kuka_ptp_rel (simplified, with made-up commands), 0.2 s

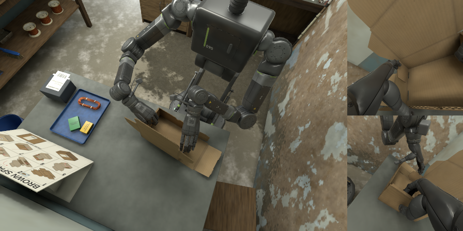R joints 43 37 -38 90 94 -75 -59, 464 -119 50, 1 25 -97, 2 97 25, 14, tips 16 30 124, 24 59 124, 5 60 123, -10 44 56, -22 41 51. L joints 36 10 -50 116 -11 -113 63, 447 62 64, 12 4 -99, -93 -35 -12, 96, tips 15 33 109, 21 -127 109, 4 -126 111, -12 -128 108, -30 -121 88. Torso joints 274. Base. Camera 724 131 900, -37 -19 -91, -53 85 4

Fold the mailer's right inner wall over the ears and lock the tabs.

R: PTP_REL {A1 0.09, A2 0.34, A3 0.68, A4 0.54, A5 0.87, A6 -0.33, A7 0.34}
R: GRIP(14.7)
R: SET_index({index_x 0.1, index_y -3.6, index_z 1.0})
R: SET_middle({middle_x 0.9, middle_y -1.3, middle_z 1.2})
R: SET_ring({ring_x 0.0, ring_y -3.0, ring_z 7.1})
R: SET_little({little_x 1.0, little_y -1.0, little_z 7.0})
L: PTP_REL {A1 -0.04, A2 0.04, A3 -0.01, A4 0.08, A5 -0.02, A6 -0.01, A7 0.02}
